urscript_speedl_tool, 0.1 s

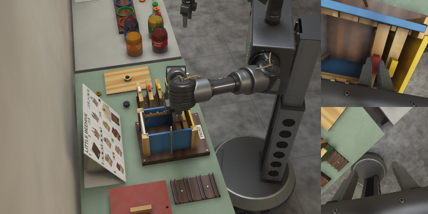R 104 1293 1825, 0 100 0, 34 0 94, 70. L 34 1464 1284, 0 100 1, 98 0 17, 11. Base. Camera 2382, -2 73 68, 100 3 0

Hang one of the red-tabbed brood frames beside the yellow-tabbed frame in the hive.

speedl(in_tool([0.000, 0.000, 0.000, 0.00, 0.00, 0.00]), a=5) # right
rq_move(94) # right
speedl(in_tool([0.000, 0.000, 0.000, 0.02, -0.01, 0.00]), a=5) # left
rq_move(195) # left
set_base([0.000, 0.000, 0.00])
